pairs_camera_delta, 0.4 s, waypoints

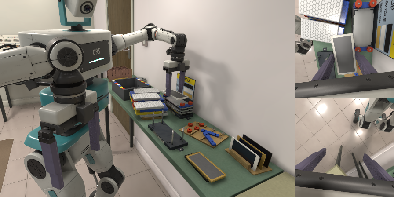R -168 154 476, -3 93 37, 34 -34 88, 128. L 138 -31 1012, -3 93 37, 85 -17 50, 69. Base. Camera 500, 2 -93 -37

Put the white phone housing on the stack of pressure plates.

R: position x=-1 y=-1 z=-1 rotation rx=+0.8 ry=-0.1 rz=-0.2 | L: position x=+0 y=-1 z=+0 rotation rx=+0.3 ry=+0.1 rz=-0.3 grip=-4 | base forward=-16 left=-1 turn_left=+11.2
